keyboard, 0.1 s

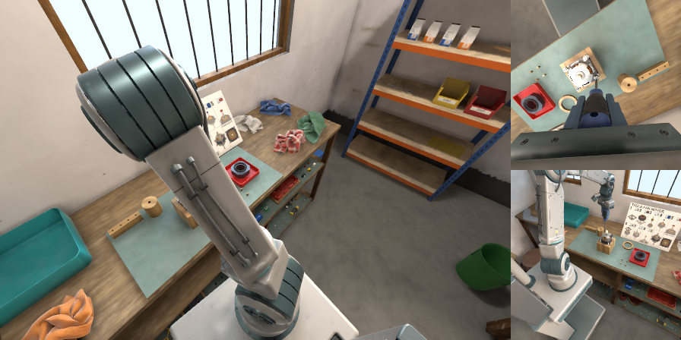R -295 480 472, 1 100 -1, -92 0 -38, 31. Base. Camera 780, 0 73 68, 100 0 0

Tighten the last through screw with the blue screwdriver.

> q12 x10
